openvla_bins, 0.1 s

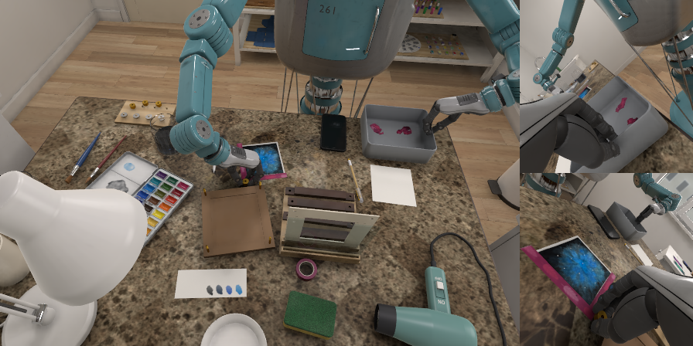R -38 19 809, 1 64 77, 98 -15 12, 7, tips 15 34 125, 25 55 126, 7 58 126. L 476 -124 859, -17 57 80, 98 19 7, 0, tips 15 -39 124, 22 -50 125, 4 -52 125. Base. Camera 672, 0 -60 -80

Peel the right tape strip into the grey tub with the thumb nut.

128 127 129 128 128 128 0 128 129 127 127 126 127 128 127 128 128 128 128 128 128 128 0 128 128 128 128 128 128 128 128 128 128 128 128
